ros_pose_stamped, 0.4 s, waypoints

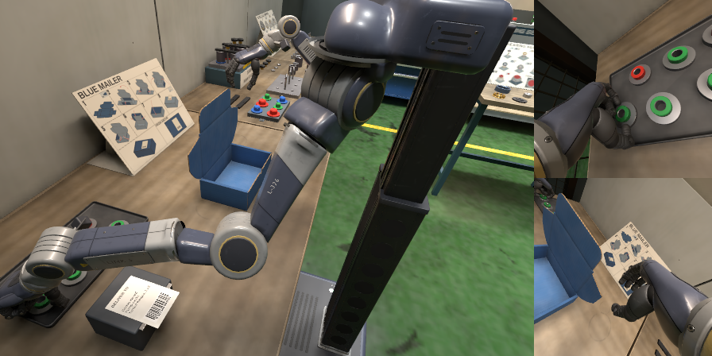R 428 -251 1121, 16 10 -98, 85 49 19, 42, tips 15 18 124, 21 75 125, 4 76 126, -12 76 122, -28 78 109. L 578 490 858, 1 0 -100, -97 -24 -1, 26, tips 16 -18 106, 17 -75 107, 6 -44 74, -10 -40 66, -21 -39 59. Base. Camera 69 676 1481, 20 -77 -61, -95 -30 8
right_pose: {position: {x: 0.4281, y: -0.2505, z: 1.1205}, orientation: {x: 0.497, y: 0.862, z: 0.083, w: 0.048}}
right_gripper: {position: 0.0423}
right_thumb: {thumb_x: 0.0152, thumb_y: 0.0182, thumb_z: 0.1241}
right_index: {index_x: 0.0214, index_y: 0.0753, index_z: 0.1252}
right_middle: {middle_x: 0.0042, middle_y: 0.0757, middle_z: 0.1257}
right_ring: {ring_x: -0.0125, ring_y: 0.0757, ring_z: 0.1216}
right_little: {little_x: -0.0277, little_y: 0.0780, little_z: 0.1094}
left_pose: {position: {x: 0.5784, y: 0.4900, z: 0.8576}, orientation: {x: -0.788, y: 0.615, z: -0.003, w: 0.002}}
left_gripper: {position: 0.0264}
left_thumb: {thumb_x: 0.0159, thumb_y: -0.0181, thumb_z: 0.1064}
left_index: {index_x: 0.0166, index_y: -0.0752, index_z: 0.1071}
left_middle: {middle_x: 0.0061, middle_y: -0.0438, middle_z: 0.0742}
left_ring: {ring_x: -0.0101, ring_y: -0.0401, ring_z: 0.0657}
left_little: {little_x: -0.0211, little_y: -0.0388, little_z: 0.0593}
base: {forward: 0.0000, left: 0.0000, turn_left: 0.000}

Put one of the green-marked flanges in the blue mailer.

right_pose: {position: {x: 0.4296, y: -0.2497, z: 1.1201}, orientation: {x: 0.497, y: 0.862, z: 0.082, w: 0.047}}
right_thumb: {thumb_x: 0.0151, thumb_y: 0.0183, thumb_z: 0.1241}
right_middle: {middle_x: 0.0042, middle_y: 0.0755, middle_z: 0.1257}
right_ring: {ring_x: -0.0124, ring_y: 0.0754, ring_z: 0.1216}
right_little: {little_x: -0.0277, little_y: 0.0778, little_z: 0.1094}
left_pose: {position: {x: 0.5780, y: 0.4904, z: 0.8540}, orientation: {x: -0.788, y: 0.615, z: -0.002, w: 0.000}}
left_gripper: {position: 0.0232}
left_thumb: {thumb_x: 0.0167, thumb_y: -0.0222, thumb_z: 0.1064}
left_index: {index_x: 0.0163, index_y: -0.0720, index_z: 0.1081}
left_middle: {middle_x: 0.0061, middle_y: -0.0438, middle_z: 0.0743}
left_ring: {ring_x: -0.0102, ring_y: -0.0400, ring_z: 0.0658}
left_little: {little_x: -0.0216, little_y: -0.0387, little_z: 0.0593}
base: {forward: -0.0002, left: -0.0001, turn_left: 0.000}
